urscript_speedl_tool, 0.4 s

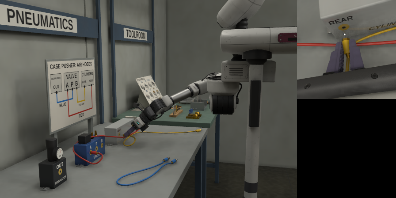R -116 411 1622, -71 67 21, 30 2 95, 12. Base. Camera 468, 0 14 99, 100 1 0

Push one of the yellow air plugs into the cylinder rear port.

speedl(in_tool([0.022, 0.002, 0.018, -0.01, -0.01, -0.01]), a=5)
rq_move(255)
set_base([0.000, 0.000, 0.000])
